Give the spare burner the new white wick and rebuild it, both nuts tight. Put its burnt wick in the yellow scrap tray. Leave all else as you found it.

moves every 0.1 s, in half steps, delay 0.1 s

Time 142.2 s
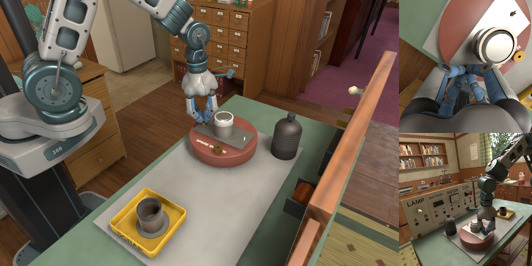C538 R499620423507600495434501425007t500487658i515500659m500513658r492500656e447509400

R503518496r492500505
R503506496t500501500i494500497r491500505
R503498496498488501500r490500505
R501498497496444502500t500501500r490500505
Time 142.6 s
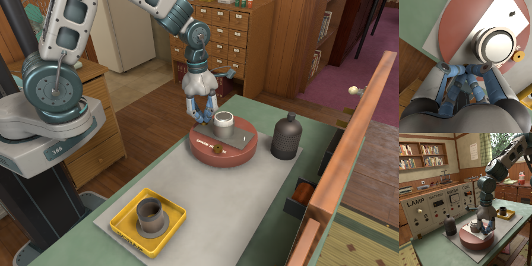C538 R500620423507600495434501425008t500486657i513500658m500514658r490500657e446509400

R497500499493402504500i500500501
R497502499491384504500i501500501r493500503
R500502500491382504500r500500499
R500500500491382504500r505500497
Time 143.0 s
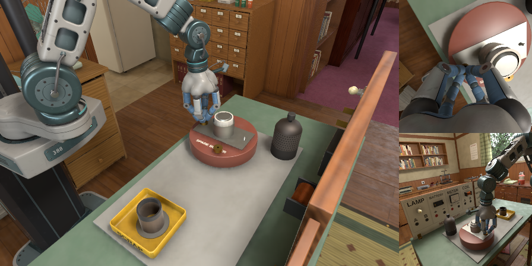C538 R500619422507600495488496401007t500487658i512500658m500513658r482500661e446509399

R500500500490382507500
R500500500490380507500r504500498
R500502500492380506500
R499500498492382506500
